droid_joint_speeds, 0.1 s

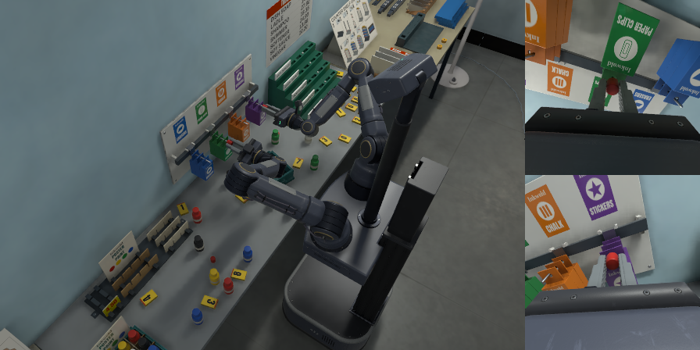R joints 38 52 43 124 -8 -73 -36, 587 -196 237, 100 1 2, 1 -97 -25, 19. L joints 11 60 37 118 7 -88 142, 586 66 238, 100 0 2, 0 97 -24, 19. Torso joints 513. Base. Camera -203 1014 1533, 35 -53 -77, -83 -56 0

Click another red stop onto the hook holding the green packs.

[-0.05, 0.06, -0.03, -0.16, 0.00, 0.10, 0.00, 1.00, 0.00, 0.04, -0.02, -0.18, -0.02, 0.15, -0.02, 1.00, 0.000, -0.004, 0.001, 0.00]
